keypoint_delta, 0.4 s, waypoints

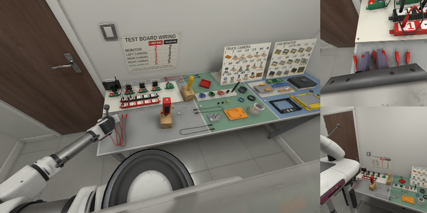R -327 627 399, -28 67 69, 93 0 38, 22. Base. Head -11 52. Camera 654, 0 79 61, 100 0 0

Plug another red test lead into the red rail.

R500512501499500500499500500 E500500
